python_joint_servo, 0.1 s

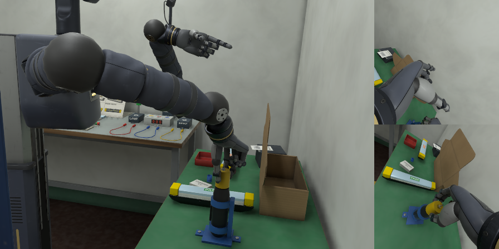R joints 113 65 -127 107 -71 37 157, 513 -261 183, -1 0 -100, 61 79 0, 29, tips 16 25 124, 24 70 125, 6 70 125, -10 40 64, -21 39 57. L joints 71 17 -44 132 20 -102 143, 502 -9 517, 56 -81 -14, -80 -58 17, 72, tips 15 12 123, 16 -105 124, 6 -43 75, -10 -40 66, -21 -39 60. Torso joints 726. Base. Camera 374 -1054 516, 5 97 -24, 100 -4 5
right.servo_j([1.964, 1.133, -2.217, 1.862, -1.241, 0.641, 2.741])
right.gripper.move(0.029)
right.move_thumb(0.016, 0.025, 0.124)
right.move_index(0.024, 0.070, 0.125)
right.move_middle(0.006, 0.070, 0.125)
right.move_ring(-0.010, 0.040, 0.064)
right.move_little(-0.021, 0.039, 0.057)
left.servo_j([1.246, 0.295, -0.769, 2.304, 0.353, -1.777, 2.492])
left.gripper.move(0.072)
left.move_thumb(0.015, 0.012, 0.123)
left.move_index(0.016, -0.105, 0.124)
left.move_middle(0.006, -0.043, 0.075)
left.move_ring(-0.010, -0.040, 0.066)
left.move_little(-0.021, -0.039, 0.060)
torso.move(0.726)
base.move(0.000, 0.000, 0.000)

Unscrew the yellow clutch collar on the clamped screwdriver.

right.servo_j([1.862, 1.108, -2.097, 1.752, -1.011, 0.790, 2.317])
right.gripper.move(0.014)
right.move_thumb(0.017, 0.049, 0.117)
right.move_index(0.022, 0.057, 0.122)
right.move_middle(0.006, 0.057, 0.121)
right.move_ring(-0.010, 0.040, 0.061)
right.move_little(-0.020, 0.039, 0.055)
left.gripper.move(0.071)
left.move_index(0.015, -0.106, 0.124)
